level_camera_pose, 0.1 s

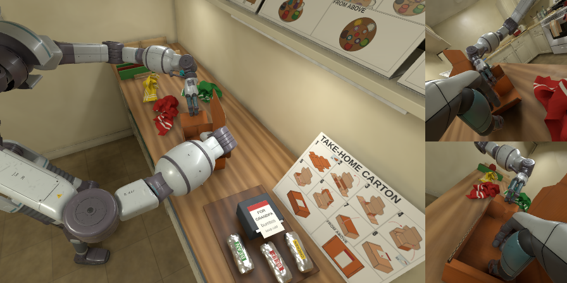R -19 775 693, -9 99 5, -18 -7 98, 30, tips 21 32 152, 30 83 154, 5 83 155. L -95 739 967, 9 94 -33, -22 34 91, 22, tips 21 -37 153, 30 -79 154, 5 -79 154. Base. Camera 1659, 1 70 71, 100 -2 0
R495694423491599505482493598030t500500500i500500500m500500500 L476685492509594467478534591022t500500500i500500500m500500500 B500500500

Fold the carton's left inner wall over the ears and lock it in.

R495699423490599508482491598041t501490503 L478688489509594467478534591021
